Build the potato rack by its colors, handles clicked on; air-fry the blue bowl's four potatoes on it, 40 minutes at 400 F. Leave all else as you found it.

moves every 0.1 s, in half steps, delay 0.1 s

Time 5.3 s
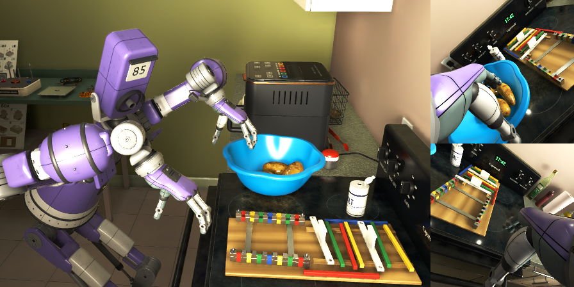C525 R483634441500600500597500474096t515488623i521606624m504606625r487607622e388606437 L515629535500600500403500526096t515512623i521394624m504394625r487393622e497601614

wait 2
Li501500500r500511501
Li502500500m501500500r500542494
Li502500500m502500500r502563467
Lr503550448
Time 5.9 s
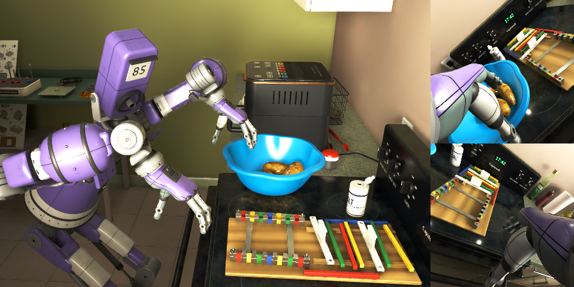C525 R483634441500600500597500474096t515488623i521606624m504606625r487607622e388606437 L515629535500600500403500526096t515512623i523395624m505394625r488439613e497601614

Lr502522457
Lr501503477
hold
Lr500499496
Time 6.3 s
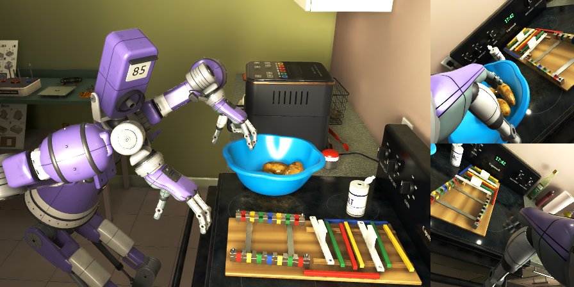C525 R483634441500600500597500474096t515488623i521606624m504606625r487607622e388606437 L515629535500600500403500526096t515512623i523394624m506394625r490460568e497601614

hold
Ri501500500r500489501
Ri502500500m501500500r500458494
Ri502500500m502500500r502437467
Rm502500500r503450448
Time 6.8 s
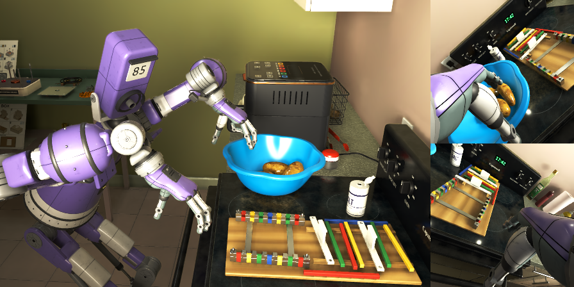C525 R483634441500600500597500474096t515488623i523605624m505606625r487576620e388606437 L515629535500600500403500526096t515512623i523394624m506394625r490459566e497601614

Rr502479458
Rr501497480
Rr500499493
Rr500500495
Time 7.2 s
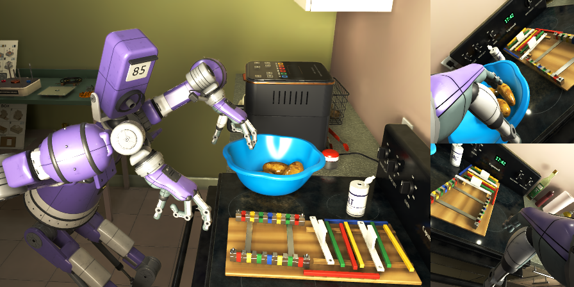C525 R483634441500600500597500474096t515488623i523606624m506606625r490540571e388606437 L515629535500600500403500526096t515512623i523394624m506394625r490459566e497601614

R500496500 L500496500
R500486500e500488500 L500486500e507506493
R499474501e499476501 L497474500e512504489
R499462501e497464503 L499464501e510496488
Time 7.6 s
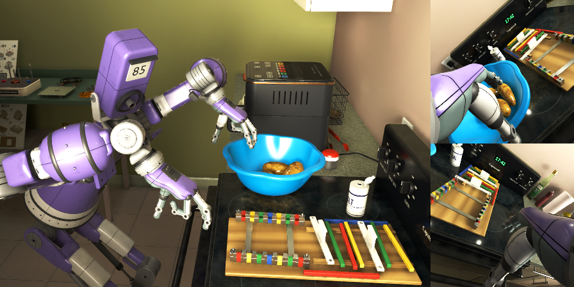C525 R483632441500600500597500474096t515488623i523606624m506606625r490540566e388604437 L515627535500600500403500526096t515512623i523394624m506394625r490459566e499601613

R499452501e497454506 L499452501e506486486
R500452500e497452506 L500452500e505482487
R500454500499500499500e497454503 L500454500e503478489
R500456500e497454503 L500456500500500497500e502472493
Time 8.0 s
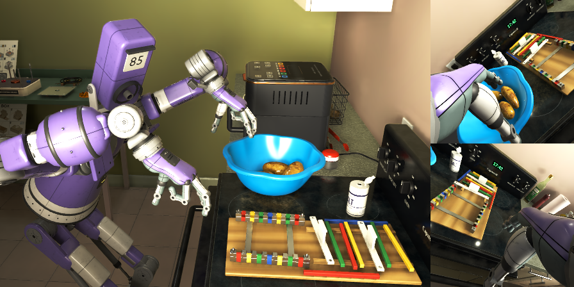C525 R483623441500600500597500474096t515488623i523606624m506606625r490540566e388594439 L515618535500600500403500526096t515512623i523394624m506394625r490459566e499598611

R500450500e496450504 L499452499e499468493
R499456499e498454504 L499458499e499470493
R500460500e497456503 L500460500e497470494
R500458500e497452503 L500456500e499468496
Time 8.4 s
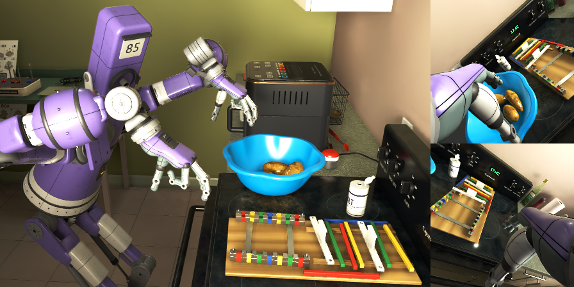C525 R483613441500600499597500474096t515488623i523606624m506606625r490540566e387585439 L515609535501600500403501526096t515512623i523394624m506394625r490459566e499591609

R500454500e496448504 L500452500e497466494
R499452499501500499500e496448504 L500452500e496466496
R500456500e496450504 L500456500e496466496
R500452500e496446504 L500454500e493464496
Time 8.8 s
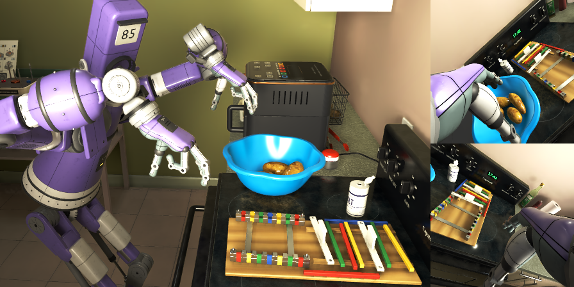C525 R483604441501600500597499474096t515488623i523606624m506606625r490540566e387574440 L515599535501600500403501526096t515512623i523394624m506394625r490459566e498584608

R500454500e497444506 L499454501e493464496
R500456500e494444505 L500456500e493466496
R500458500e497444506 L500458500e493468496
R500456500e497442506 L500458500e490470495
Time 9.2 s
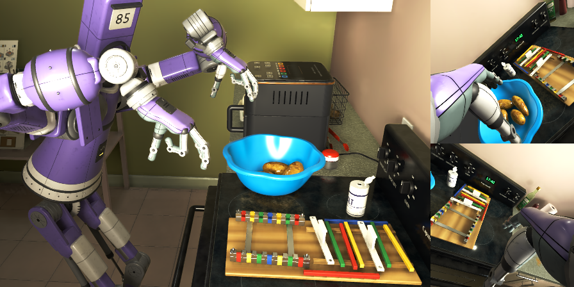C525 R483594441501600500597499474096t515488623i523606624m506606625r490540566e386562441 L515589535501600500403501526096t515512623i523394624m506394625r490459566e497577607

R500468500e497446506 L501470499e490476495
R501482499499500501500e498454504 L503482497e492486497
R504498499500500503500 L504498499500500503500e497504494
Le502512493
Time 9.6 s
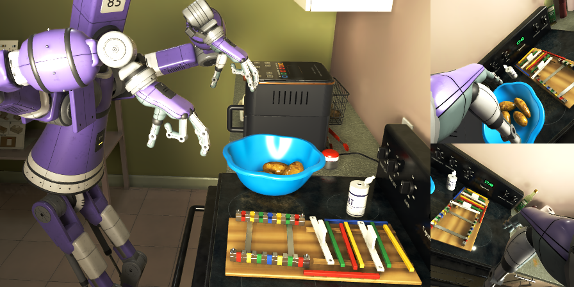C525 R483589441500600499597500474096t515488623i523606624m506606625r490540566e386553442 L515584535501600500403501526096t515512623i523394624m506394625r490459566e495574606

hold
hold
hold
R500498500 L500498500
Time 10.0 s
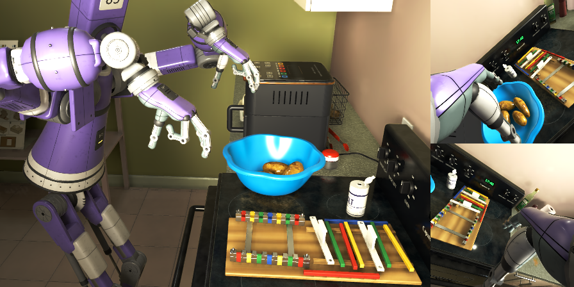C525 R483589441499600500597501474096t515488623i523606624m506606625r490540566e386553442 L515584535500600500403500526096t515512623i523394624m506394625r490459566e496575606

R501510499e504512496 L503510500e506522489
R504530499501500501500e509536492 L504532499501500501500e515548484
R504548499e510560488 L503548497e519556488
R500548500e506568489 L501546499e517546498
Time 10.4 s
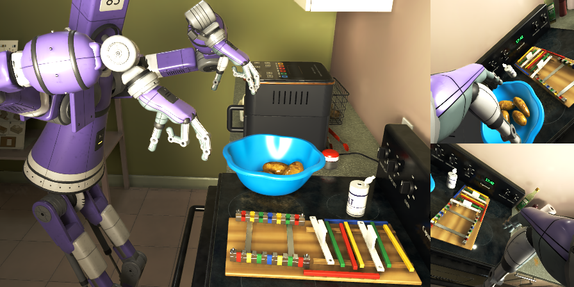C525 R484594441498600501597502474096t515488623i523606624m506606625r490540566e388560441 L516590534499600500403499526096t515512623i523394624m506394625r490459566e498583604

R496534501e503562492 L496532501e513530502
R494518503499500499500e500546494 L494520503e508518503
R496500501 L494502503499500499500
R497494500499500499500 L497492500
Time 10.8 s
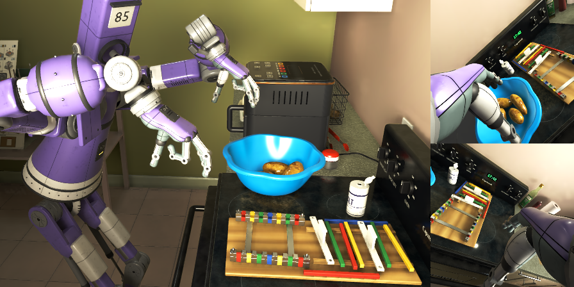C525 R484600441499600500597501474096t515488623i523606624m506606625r490540566e387569439 L516596535499600500403499526096t515512623i523394624m506394625r490459566e500587604

hold
hold
hold
hold
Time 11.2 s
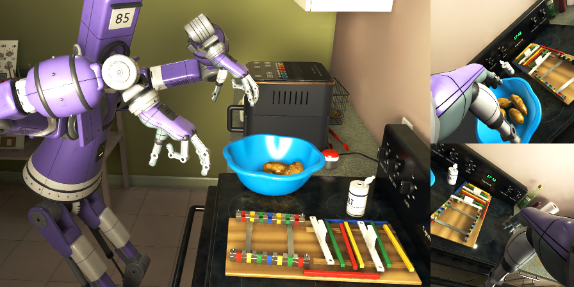C525 R483600441500600500597500474096t515488623i523606624m506606625r490540566e387569439 L515595534500600500403500526096t515512623i523394624m506394625r490459566e500587604

R499500499500502500500
R496502493503504500500
R491506484504508499500
R485512475507512499500e485518495
R481516471510516499500e479522495 L500500500
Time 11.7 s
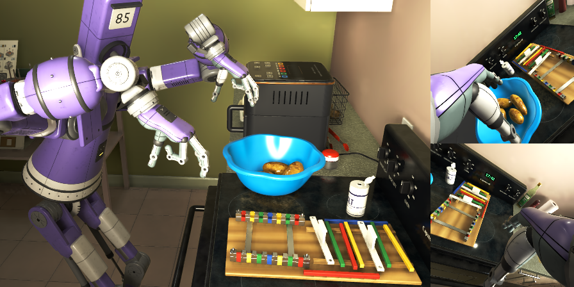C525 R482601439500600502595500470096t515488623i523606624m506606625r490540566e386572439 L515595535500600500403500526096t515512623i523394624m506394625r490459566e500587604

R477520467511518498500e479530492
R476526465514520498500e479540489
R476534465517522498500e481548488
R478542468520524498500e483552488
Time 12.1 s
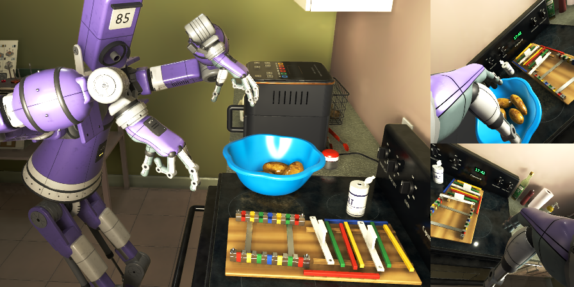C525 R477606432503599513590503456096t515488623i523606624m506606625r490540566e381580437 L515595535500600500403500526096t515512623i523394624m506394625r490459566e500587604

R485548475521524499500
R492554483523522501500
R502560493524520502500e508566488
R514558506524518502500e517568486
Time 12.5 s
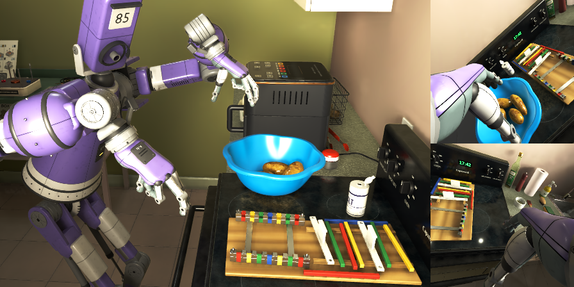C525 R475615428506596526583510445096t515488623i523606624m506606625r490540566e381592434 L515595535500600500403500526096t515512623i523394624m506394625r490459566e500587604

R526558519523514504500e532568487
R537554531521510505500e544562489
R548550543518508505500e555554492
R559540557514506506500e567546495
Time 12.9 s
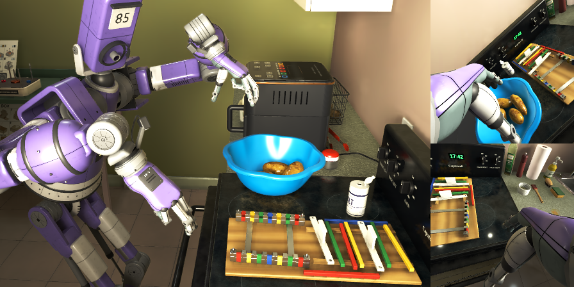C525 R481627433507591541577521439096t515488623i523606624m506606625r490540566e389605432 L515595535500600500403500526096t515512623i523394624m506394625r490459566e500587604

R563532564510502507500e578536499
R564520569505500509500e581518501
R565518573500502511500e590506506
R564506574494502511500e592492510
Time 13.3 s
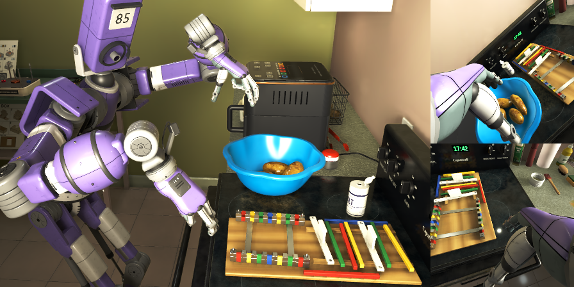C525 R493633447503589546574530439096t515488623i523606624m506606625r490540566e406610432 L515595535500600500403500526096t515512623i523394624m506394625r490459566e500587604

R558500569488504511500e587482514
R554494564483504511500e586470519
R547486557478506509500e581460523
R542480548476508506500e573454525
